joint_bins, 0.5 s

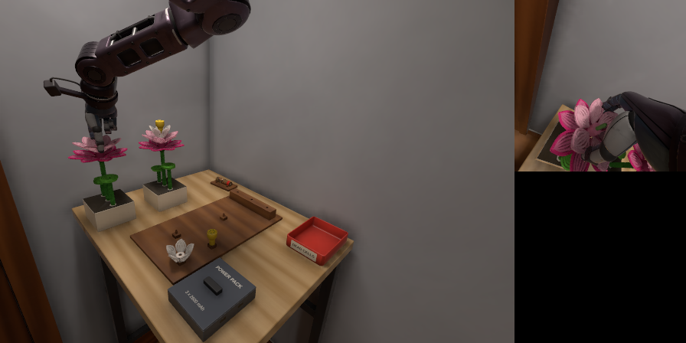R joints 83 28 -116 112 37 -48 73, 441 15 206, -6 -1 -100, 80 60 -6, 60, tips 12 5 104, 19 79 106, 6 76 105, -8 35 47, -18 34 43. Torso joints 820. Base. Camera -127 -368 402, 92 0 -38, 3 -100 7

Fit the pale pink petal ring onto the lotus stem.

128 128 128 128 128 128 128 246 128 108 128 129 139 127 128 139 128 128 127 133 128 127 131 128 128 128 128
